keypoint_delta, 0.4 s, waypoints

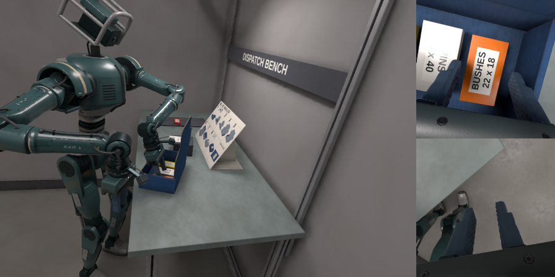R -208 517 554, -2 100 -1, -21 -1 -98, 26. L -131 586 858, 34 94 -3, -10 0 -99, 61. Base. Camera 648, 6 41 91, 99 -14 0

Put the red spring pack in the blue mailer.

R500500500 L499420529500501500500500500 B500500500
